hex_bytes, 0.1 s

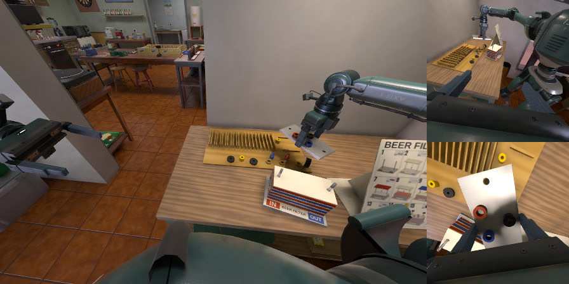R 354 350 402, 0 100 0, 90 0 45, 88. L -322 245 242, 96 29 -3, -3 2 -100, 110. Base. Camera 504, 0 67 74, 100 0 0

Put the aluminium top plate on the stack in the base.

78875A7E77F780571048C800800800800800800000800800800
